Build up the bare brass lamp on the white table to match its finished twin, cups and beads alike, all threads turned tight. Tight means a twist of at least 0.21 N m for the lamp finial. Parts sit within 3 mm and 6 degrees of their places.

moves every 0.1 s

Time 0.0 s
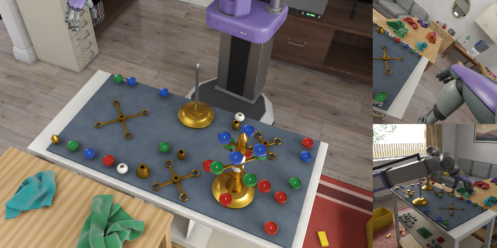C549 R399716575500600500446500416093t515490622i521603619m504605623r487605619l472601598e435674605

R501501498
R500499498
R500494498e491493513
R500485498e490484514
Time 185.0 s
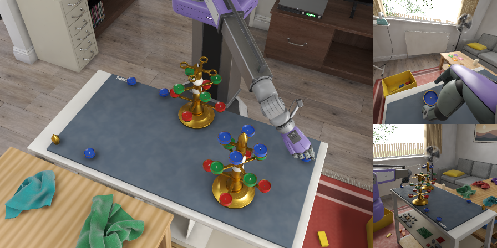C549 R612772456546587520538501408036t515510622i515585623m507537587r492531578l482532570e569727492

hold
R501504499
hold
hold
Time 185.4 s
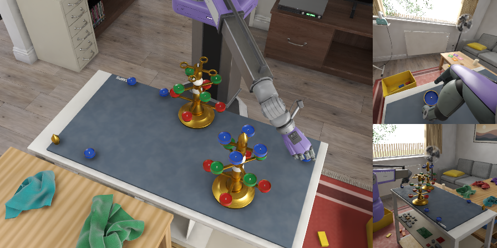C549 R613773456546587519538500408036t515510622i515585623m507537587r492531578l482532570e570728492

hold
R500510499t500501500i500498500
R500517499t500505500i500495500
R500522499t500508500i500492500
R500521499t500510500i500490500
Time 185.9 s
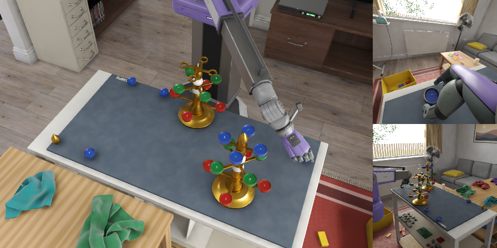C549 R613776456546587519538500408032t516512622i515581623m507537587r492531578l482532570e570732492

R500514499t500508500i500494500
R500508499t500506500i500495500
Rt500501500i500501500
Rt500497499i501494499m500499499r500500499
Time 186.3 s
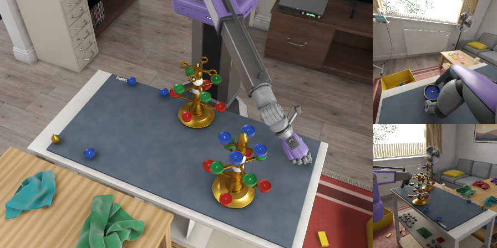C549 R613780456546587519538500408021t516520622i515575623m507537587r492531578l482532570e570734492

Rt500503498i501488498m500498496r500499496l501500497
Rt500509498i501484498l501499496
Rt501512498i501489499m500498496r500499496l502499496
Rt501515497i501488498m500498496r500499496l501499496
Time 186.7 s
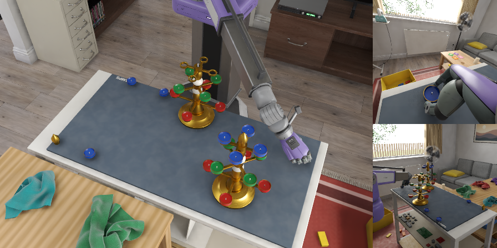C549 R613780456546587519538500408019t515518622i516570623m507534582r492530574l483531565e570734492

Rt501516497i501487498m500498496r500499496l501500496
Ri501485498m500499496r500499496l501499496
Rm500499496r500499496l501500496
R499497499i502485497m500499496r500499496
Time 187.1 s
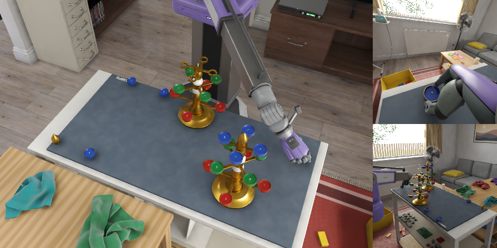C549 R613780456546587519538500408017t515519622i515570623m507533577r492529570l484530560e570734492

R496487501t501511498i502489498m500499496r500499496l500500498
R489472504t500508499i501492499m500499496r500499496l500500498
R481459508m500500496r500500496
R471451511t501514497i502487498
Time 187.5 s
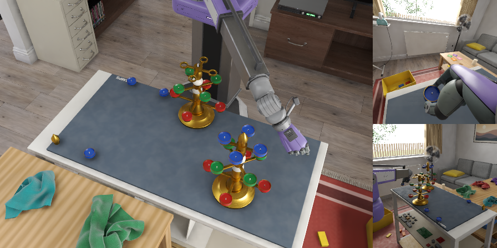C549 R608768458546587519538500408018t515519622i515571623m507532572r492528566l484531557e566726494

R462449515m500501498
R456452518t501513497m500500498r500501497
R450456520i501487498
R447460522t501512498m500500499
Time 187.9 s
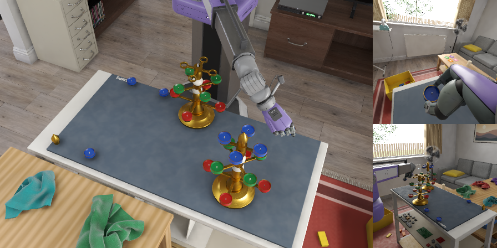C549 R591750465546587519538500407017t515519622i515570623m507532570r492529565l483531557e552709501

R445463523
R445464524i501488498
R445463525t501511498i501490499
R447463526t501510498i501491499
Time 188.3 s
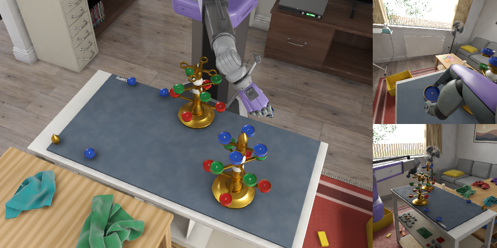C549 R570735475546587519538500407018t515519622i515570623m507532570r492529564l483531557e535697511

R449461527t501509498m500500501
R451459528t501508499i501493499m500500502r499501499l500500502
R454457530t501506499i501494499m500501504r499501501l500500504
R455459532t501506499i501495499m500501505r499500503l500500505
